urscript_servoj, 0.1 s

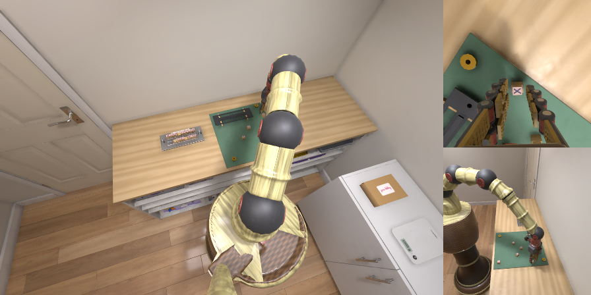R joints 52 54 23 59 0 43 20, 479 -576 60, 0 0 -100, -95 -31 0, 28. Torso joints 402. Base. Camera 30 142 1016, 38 -30 -88, -62 -79 0
servoj([0.9099, 0.9459, 0.4013, 1.0340, -0.0001, 0.7571, 0.3407])
rq_move(200)
set_torso([0.402])
set_base([0.000, 0.000, 0.0000])

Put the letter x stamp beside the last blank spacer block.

servoj([0.9082, 0.9391, 0.4047, 1.0409, 0.0000, 0.7534, 0.3421])
set_base([0.000, 0.000, 0.0001])
